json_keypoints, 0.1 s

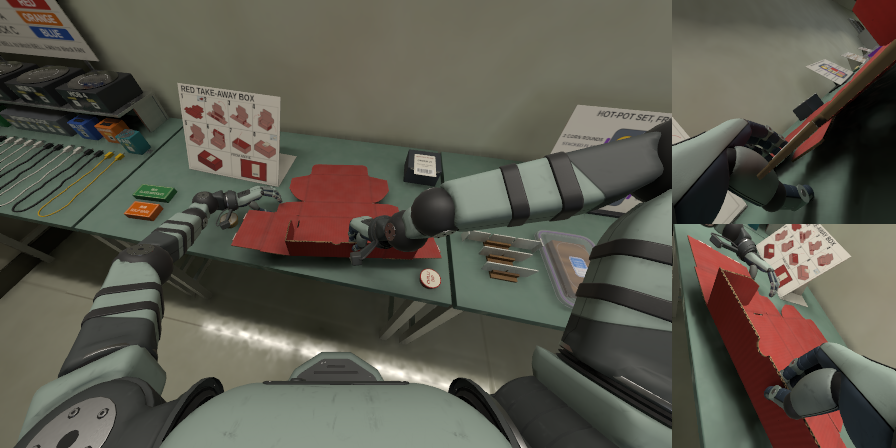R 411 -46 948, -7 13 -99, 93 37 -2, 0, tips 16 34 103, 17 44 105, 4 40 103, -10 36 101. L 622 212 852, 9 -65 -75, -46 64 -61, 44, tips 12 -11 104, 18 -67 105, 4 -68 105, -10 -68 102. Base. Head 0 54. Camera 128 1 1432, 59 0 -81, 0 -100 0
{"right": {"points": [419.5, -62.0, 1066.5, 401.5, -49.6, 948.1, 420.1, -42.2, 947.8], "thumb": [16.4, 34.0, 103.2], "index": [16.8, 44.2, 104.5], "middle": [3.6, 39.6, 103.5], "ring": [-9.9, 36.3, 100.9]}, "left": {"points": [611.1, 290.1, 942.1, 607.7, 232.8, 831.9, 637.0, 191.4, 871.2], "thumb": [12.1, -10.7, 104.4], "index": [17.6, -67.2, 105.2], "middle": [3.7, -67.7, 105.1], "ring": [-10.4, -68.3, 102.2]}, "base": [0.0, 0.0, 0.000], "head": [0.002, 0.942]}

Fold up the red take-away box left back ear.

{"right": {"points": [420.0, -62.1, 1067.6, 401.8, -49.6, 949.3, 420.4, -42.2, 948.9], "thumb": [18.2, 66.8, 82.3], "index": [15.8, 22.5, 92.2], "middle": [4.8, 31.7, 98.4], "ring": [-10.0, 36.4, 101.0]}, "left": {"points": [628.9, 279.4, 938.0, 612.2, 219.6, 830.4, 648.2, 180.2, 865.7], "thumb": [12.0, -10.4, 104.5], "index": [17.6, -67.3, 105.2], "ring": [-10.4, -68.6, 102.1]}, "base": [-0.1, -0.1, 0.000]}
